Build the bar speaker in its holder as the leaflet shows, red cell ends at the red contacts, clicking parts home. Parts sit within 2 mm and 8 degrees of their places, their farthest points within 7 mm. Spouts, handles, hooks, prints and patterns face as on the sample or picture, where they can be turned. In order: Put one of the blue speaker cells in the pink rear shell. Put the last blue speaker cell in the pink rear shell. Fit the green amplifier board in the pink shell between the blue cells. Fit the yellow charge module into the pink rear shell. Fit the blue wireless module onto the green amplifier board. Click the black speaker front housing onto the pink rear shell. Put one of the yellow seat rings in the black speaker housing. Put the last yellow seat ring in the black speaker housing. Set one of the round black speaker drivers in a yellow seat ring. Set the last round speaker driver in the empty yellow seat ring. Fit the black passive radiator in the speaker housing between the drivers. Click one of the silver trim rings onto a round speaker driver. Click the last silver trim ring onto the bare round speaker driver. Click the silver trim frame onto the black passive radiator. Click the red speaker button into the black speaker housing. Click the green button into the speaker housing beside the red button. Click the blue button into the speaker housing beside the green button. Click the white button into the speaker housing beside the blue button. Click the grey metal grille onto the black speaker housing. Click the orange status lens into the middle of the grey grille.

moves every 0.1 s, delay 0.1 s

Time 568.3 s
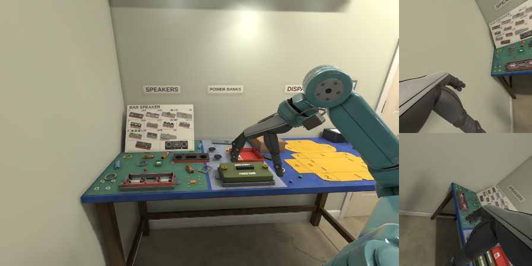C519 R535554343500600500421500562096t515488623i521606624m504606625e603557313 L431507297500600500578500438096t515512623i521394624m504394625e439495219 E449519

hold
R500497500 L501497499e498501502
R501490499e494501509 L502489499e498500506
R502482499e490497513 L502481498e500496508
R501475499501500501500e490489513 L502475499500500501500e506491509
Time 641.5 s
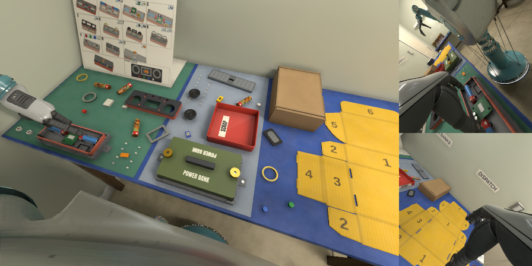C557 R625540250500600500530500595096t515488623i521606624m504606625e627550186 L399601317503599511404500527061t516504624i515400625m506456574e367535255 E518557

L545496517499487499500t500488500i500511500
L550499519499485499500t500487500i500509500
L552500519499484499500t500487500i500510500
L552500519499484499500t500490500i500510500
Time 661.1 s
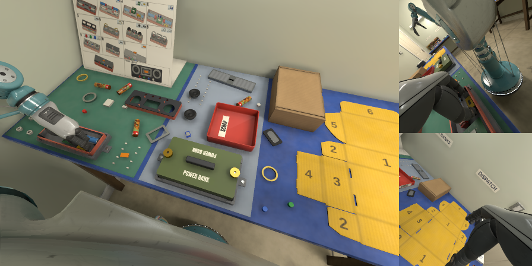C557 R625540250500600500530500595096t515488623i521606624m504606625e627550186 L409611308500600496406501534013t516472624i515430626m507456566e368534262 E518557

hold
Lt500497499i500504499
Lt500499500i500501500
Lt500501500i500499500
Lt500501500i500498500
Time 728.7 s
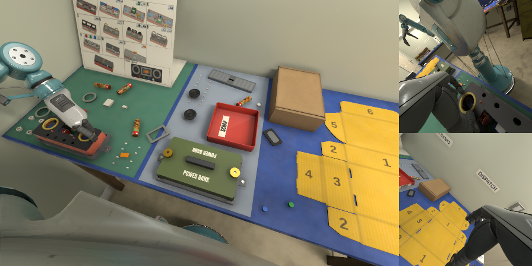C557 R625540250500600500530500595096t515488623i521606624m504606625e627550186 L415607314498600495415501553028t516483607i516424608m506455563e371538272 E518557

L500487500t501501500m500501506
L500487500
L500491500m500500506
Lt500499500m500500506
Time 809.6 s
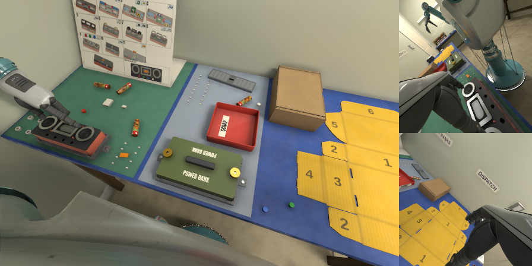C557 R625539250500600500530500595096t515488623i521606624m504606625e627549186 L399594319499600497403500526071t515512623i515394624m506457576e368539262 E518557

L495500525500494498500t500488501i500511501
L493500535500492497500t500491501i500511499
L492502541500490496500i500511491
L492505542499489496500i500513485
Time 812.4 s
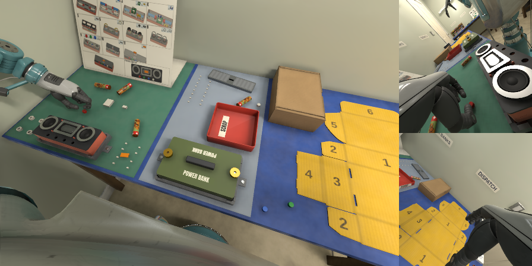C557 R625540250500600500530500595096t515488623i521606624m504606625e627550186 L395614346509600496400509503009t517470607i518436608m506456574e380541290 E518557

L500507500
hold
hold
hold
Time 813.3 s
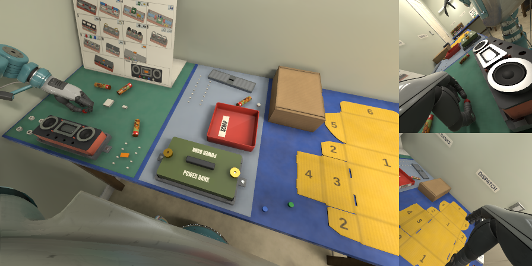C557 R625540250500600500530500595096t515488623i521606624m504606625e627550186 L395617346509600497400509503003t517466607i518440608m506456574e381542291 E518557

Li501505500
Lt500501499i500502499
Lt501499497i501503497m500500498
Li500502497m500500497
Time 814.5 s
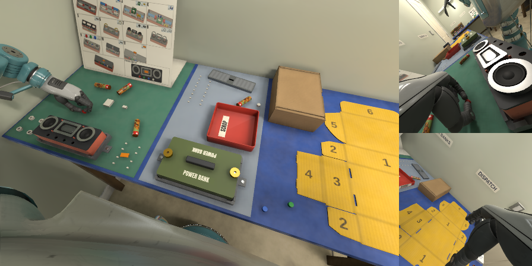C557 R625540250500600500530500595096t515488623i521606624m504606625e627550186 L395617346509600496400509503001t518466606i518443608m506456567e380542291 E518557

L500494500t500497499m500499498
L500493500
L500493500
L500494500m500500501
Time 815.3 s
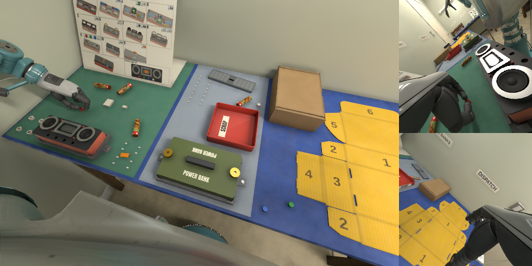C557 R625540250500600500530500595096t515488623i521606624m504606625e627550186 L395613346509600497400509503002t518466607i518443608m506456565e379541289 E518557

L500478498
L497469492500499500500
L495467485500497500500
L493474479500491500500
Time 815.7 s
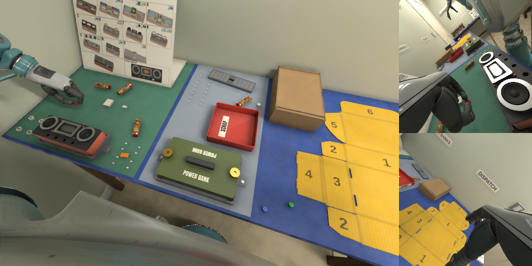C557 R625540250500600500530500595096t515488623i521606624m504606625e627550186 L394604344509600497400509502002t518466607i518443608m506456565e377539285 E518557

L492484475500485500500
L491492470500483499500
L491496467500483499500e485506446
L490499466500483499500e490508447
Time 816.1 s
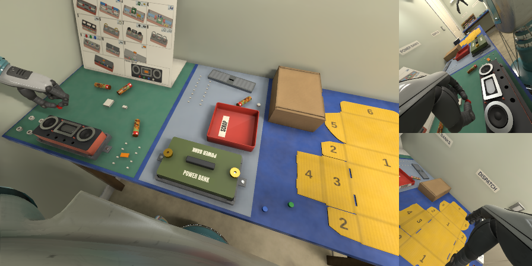C557 R625540250500600500530500595096t515488623i521606624m504606625e627550186 L391597333509600499402509482002t518466607i518443608m506456565e369539267 E518557

L490501468500484499500t500496498i501504498
L491503472500485499500t500495498i501505498m500500499
L493504476500488500500t500494497i501506497m500500498
L495506481500491500500
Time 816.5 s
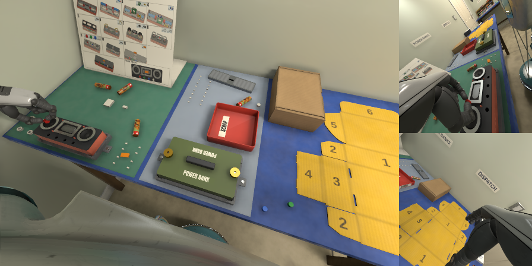C557 R625540250500600500530500595096t515488623i521606624m504606625e627550186 L387598320510599502409510460001t518466607i519443608m506456565e366541246 E518557

L496509485500494500500t500496498i501504498
L497511491t500497498
L498510496m500500501
L500506499
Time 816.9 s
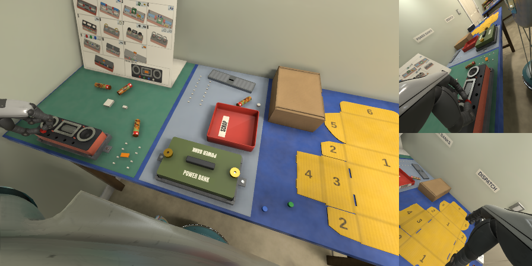C557 R625540250500600500530500595096t515488623i521606624m504606625e627550186 L386602315509600503412510453001t518466607i519443608m507456563e367542237 E518557

L500502500500500500500
hold
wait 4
L500503501
L499506501501500500500
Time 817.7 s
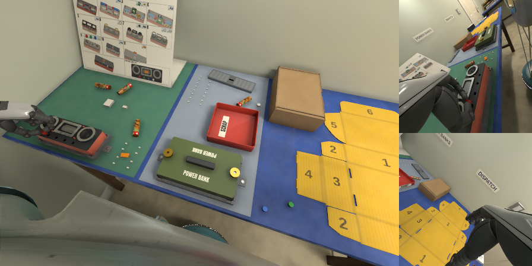C557 R625540250500600500530500595096t515488623i521606624m504606625e627550186 L386603315509600503412510453001t518466606i519443608m506456564e367542237 E518557

L499506500
L500504500
L500503500
L500503500
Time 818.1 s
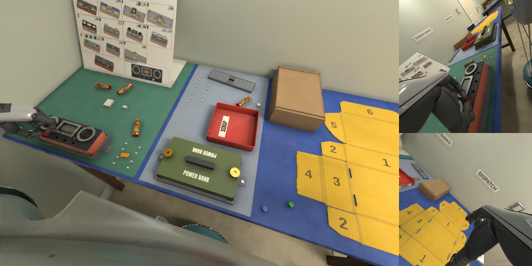C557 R625540250500600500530500595096t515488623i521606624m504606625e627550186 L385605315510599503412510453001t518466606i519444608m506456564e367543237 E518557

hold
Lm500500501
Lt500496498i500505497m500499500
Lt501495498i501505497m500500499
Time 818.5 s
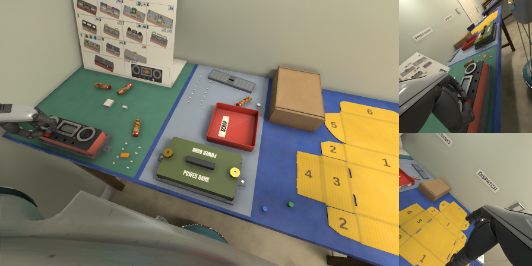C557 R625540250500600500530500595096t515488623i521606624m504606625e627550186 L385606315510599504412510453001t518466606i519444608m506456565e367543238 E518557

Li501506497
L500502500t501489495i502511494
L500504500t502483490i503517488m500500501
L500506500t503479488i505519486m500499500
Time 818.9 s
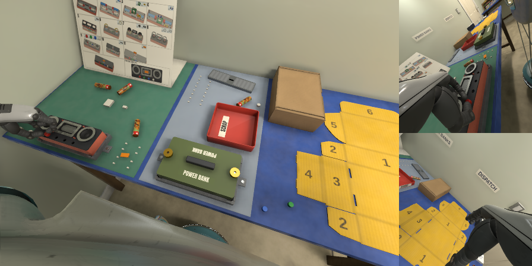C557 R625540250500600500530500595096t515488623i521606624m504606625e627550186 L385606315510599504412510453001t518466606i518444608m507456564e367543238 E518557

L500508500499500501500i505520486
L500509499m500500499
L500511499
L501512499t503479488
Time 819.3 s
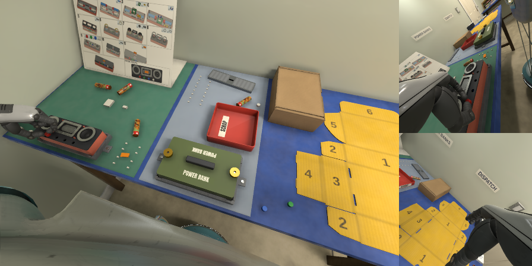C557 R625540250500600500530500595096t515488623i521606624m504606625e627550186 L385606315509600503412509453001t518466606i518443608m507455563e367543238 E518557

L501514500499500501500
L501515500
hold
hold
L500506500t501489495i502511494
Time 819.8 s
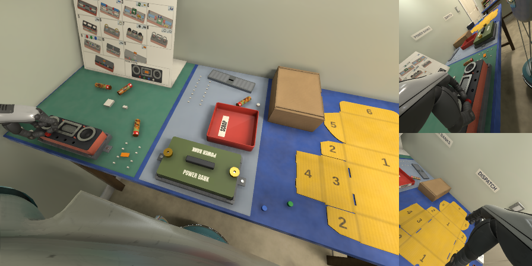C557 R625541250500600500530500595096t515488623i521606624m504606625e627550187 L385607316508600503412509453002t518466605i519443607m507455563e367543239 E518557

L500500500500500500500t500500501i500501500
L500499500t500501500i500499500
L500498500t500502500i500498500
L500493500t500503500i500497500
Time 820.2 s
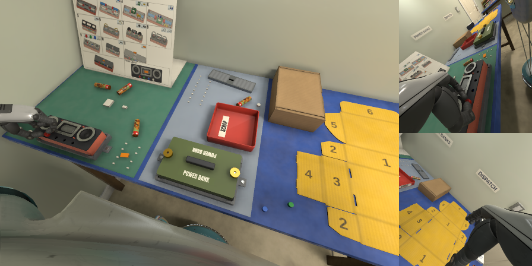C557 R625540250500600500530500595096t515488623i521606624m504606625e627550186 L385606315508600503412509453002t518466606i518443608m507455563e367542237 E518557

L500489500t500506500i499493500m500501504
L500486500t500503500m500501507
L500486500i499495500m500502507
L500491500t500500501m500500506
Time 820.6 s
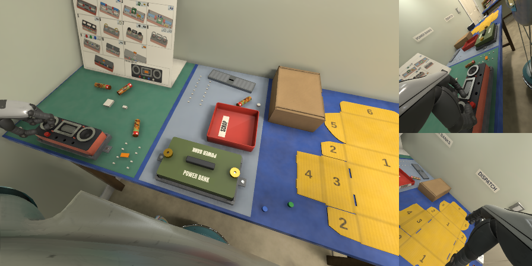C557 R625540250500600500530500595096t515488623i521606624m504606625e627550186 L385601315508600504412509453010t518471606i518436608m507456568e367541237 E518557

Lm500500504
Lm500499503
hold
hold
L508495505t500499500i500501500m500500501
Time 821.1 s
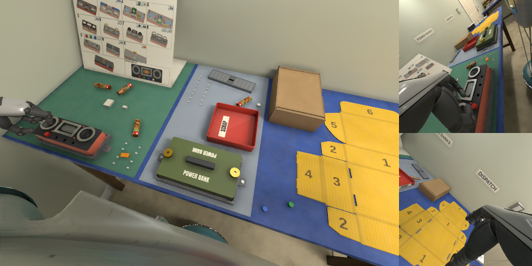C557 R625540250500600500530500595096t515488623i521606624m504606625e627550186 L385600315508600503412509453010t518471607i517435608m507456573e367541236 E518557

L519490509
L534490509500501500500
L546494507500502500500
L555498505500502500500e499498511
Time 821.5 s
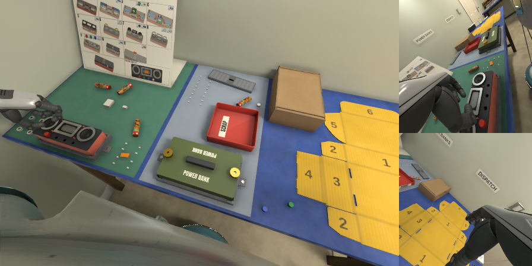C557 R625540250500600500530500595096t515488623i521606624m504606625e627550186 L395596318508600503412509454009t518470607i518435608m507456574e367540238 E518557

L558500504500502500500e499499515
L559500504500503499500e499498521
L559499504500503499500e500498528
L558500504500502499500
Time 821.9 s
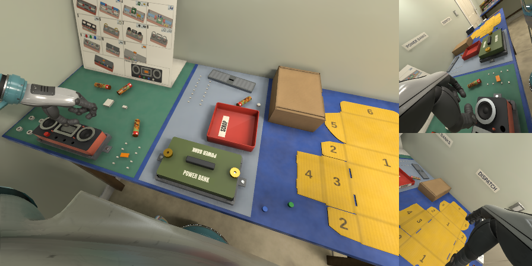C557 R625540250500600500530500595096t515488623i521606624m504606625e627550186 L420596320508600502410508457009t518470607i518435608m507456574e366538245 E518557

L558500504500502499500
L559500502500503499500
L559500500
L559500498500502500500
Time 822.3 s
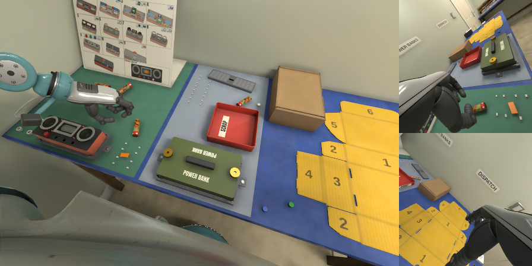C557 R625540250500600500530500595096t515488623i521606624m504606625e627550186 L444596321509600502409509460009t518470607i518435608m507456574e368537261 E518557

L559499495500502500500
L558499493500502499500
L557500490500502499500
L557500487500502499500e534503550
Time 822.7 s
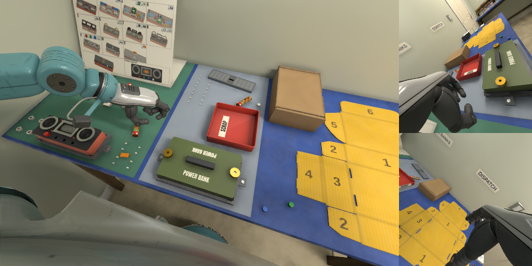C557 R625540250500600500530500595096t515488623i521606624m504606625e627550186 L469596319509600502407509463009t518470607i518435608m507456574e375539282 E518557

L557500485500502500500e540503550
L556500482500503500500e546505547
L555500479499503499500e549508542
L553500477499502499500e553509537
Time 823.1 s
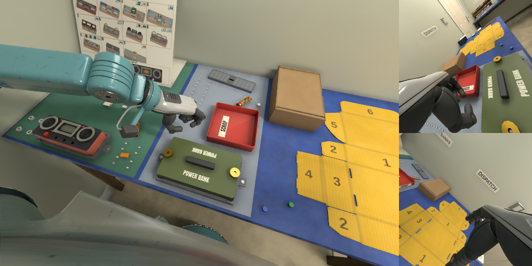C557 R625540250500600500530500595096t515488623i521606624m504606625e627550186 L493596313508600501406508467009t518470607i518435608m507456574e391540303 E518557

L552500475500502499500e557510532
L552500472500502499500
L550500469500502499500
L549500467500502500500
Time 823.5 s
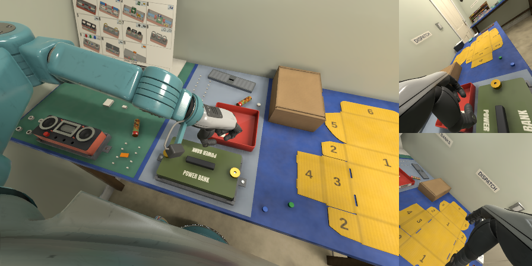C557 R625540250500600500530500595096t515488623i521606624m504606625e627549186 L515596302509600500405509470009t518470607i518435608m507456574e415544317 E518557

L549499467500503500500e565508509
L549500466e565506503
L548500466500503499500e563506497
L547501466e560506492
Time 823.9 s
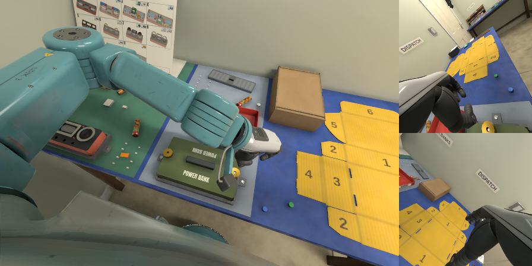C557 R625540250500600500530500595096t515488623i521606624m504606625e627550186 L536596288509600500404508473009t518470607i518435608m507456574e443548322 E518557

L546502468500502499500e557506487
L540508470499502500500
L531514474500502500500
L519520481500502499500
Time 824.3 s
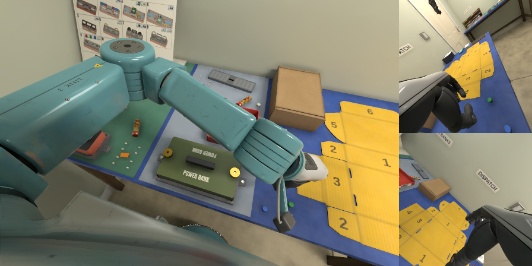C557 R625540250500600500530500595096t515488623i521606624m504606625e627550186 L554598275508600499403508476009t518470607i518435608m507456574e466551317 E518557

L509523487e509522490
L503520493e501524492
L500514497e498520494
L499508499
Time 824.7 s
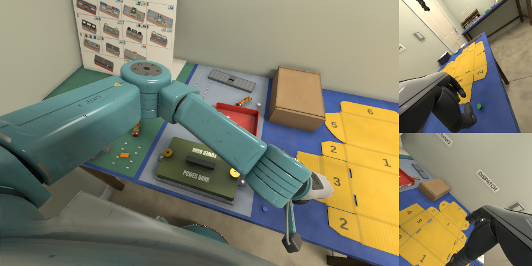C557 R625540250500600500530500595096t515488623i521606624m504606625e627550186 L558607270509600499403509478009t518470607i518435608m507456574e473559312 E518557

L500503500
hold
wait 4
L501505499
L503509498e500513494
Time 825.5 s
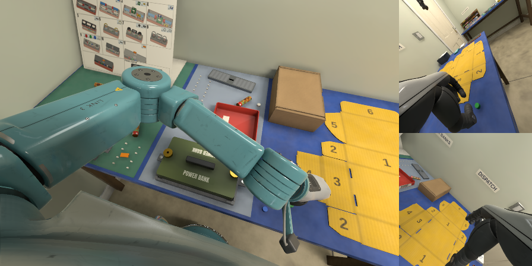C557 R625540250500600500530500595096t515488623i521606624m504606625e627550186 L558608270509600499403509478009t518470607i518435608m507456574e472562311 E518557

L504512498e499518492
L503513499e499517492
L502513499e498516493
L501513500e497515493
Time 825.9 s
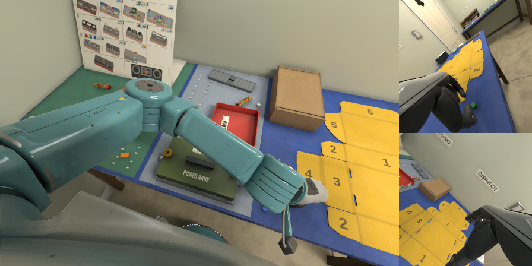C557 R625540250500600500530500595096t515488623i521606624m504606625e627550186 L559612269509600499403509478009t518470607i518435608m507456574e472568309 E518557

L500511500e496514494
L500508500e496512495
L500504500
hold
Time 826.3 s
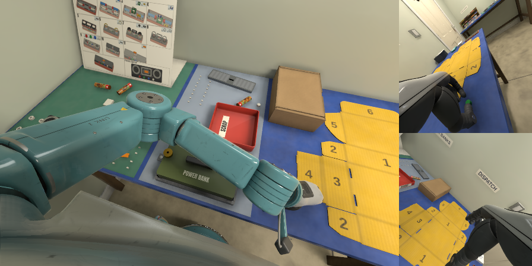C557 R625540250500600500530500595096t515488623i521606624m504606625e627550186 L560617269509600499403509478009t518470607i518435608m507456574e470574306 E518557

hold
Lt500498500i500503500
Lt500496500i501505500
Li501505500
Lt500497500i501505500
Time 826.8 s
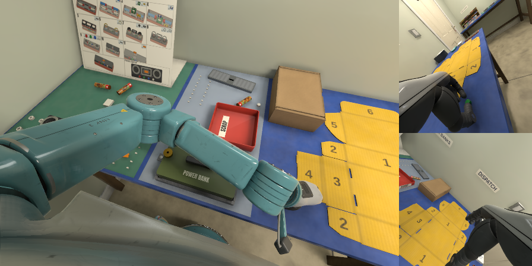C557 R625540250500600500530500595096t515488623i521606624m504606625e627550186 L560617269509600499403509478005t518468607i518439608m507456574e470574306 E518557

Lt500498500i501505500
Lt500498500i500505500
Lt500498500i500505500
L500501500t500500499i500502499
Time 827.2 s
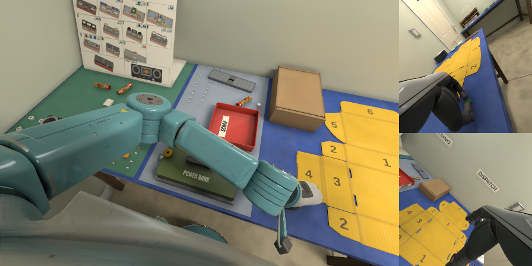C557 R625540250500600500530500595096t515488623i521606624m504606625e627550186 L560617269510600499403509478001t518466607i519443609m507456574e470574306 E518557

Lt501497497i501504497m500500498
Lt501494496i502506495m500500497
Li501506496m500500497
Lt500492497i501508496m500500497
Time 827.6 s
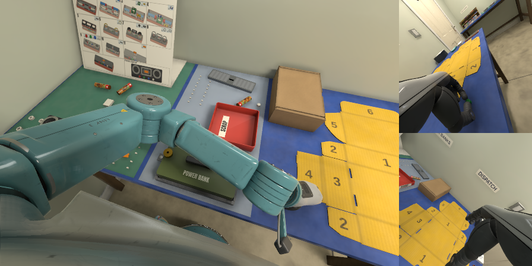C557 R625540250500600500530500595096t515488623i521606624m504606625e627550186 L560617269509600499403509478001t518466606i519444608m507456572e470574306 E518557

Lm500500497
Lm500500497
hold
Lm500500497
L500500500
